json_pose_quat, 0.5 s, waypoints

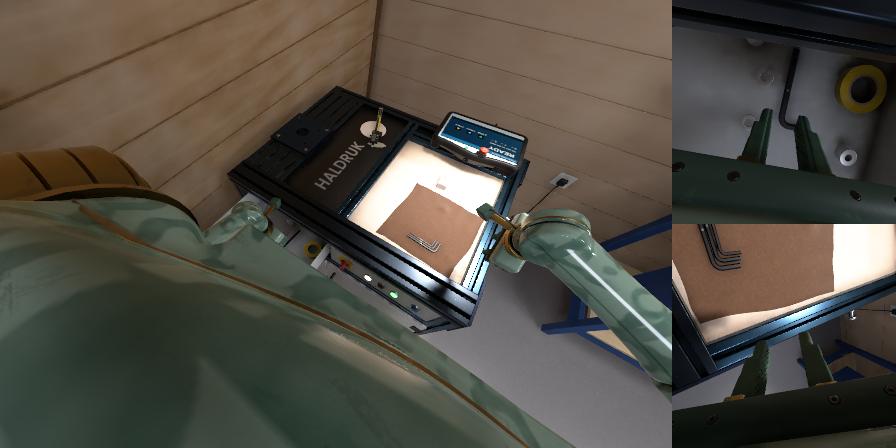R 479 -149 1023, 43 0 -91, 91 -2 42, 33. L 248 387 826, 26 -2 -97, -9 -100 0, 25. Base. Head 34 60. Camera 79 38 1518, 41 28 -87, 57 -82 0
{"right": {"position": [0.479, -0.149, 1.023], "rotation": [0.151, 0.695, 0.685, 0.156], "gripper": 0.033}, "left": {"position": [0.248, 0.387, 0.826], "rotation": [0.004, 0.991, -0.043, 0.129], "gripper": 0.025}, "base": [0.000, 0.000, 0.000], "head": [0.602, 1.050]}

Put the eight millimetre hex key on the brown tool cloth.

{"right": {"position": [0.479, -0.149, 1.022]}, "left": {"position": [0.261, 0.385, 0.774], "rotation": [0.002, 0.991, -0.039, 0.130]}}
